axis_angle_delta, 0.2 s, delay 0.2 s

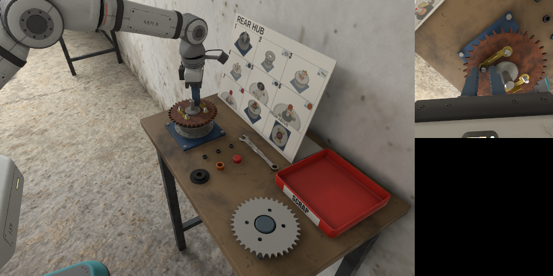R 729 161 96, -1 0 -100, -41 -91 0, 18. Base. Camera 498 -594 605, 25 72 -65, 93 -36 -4

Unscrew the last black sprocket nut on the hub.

position: 0.4 0.2 0.0; rotation: 0.00 0.00 -1.00 56.5
base: 0.0 0.0 0.0
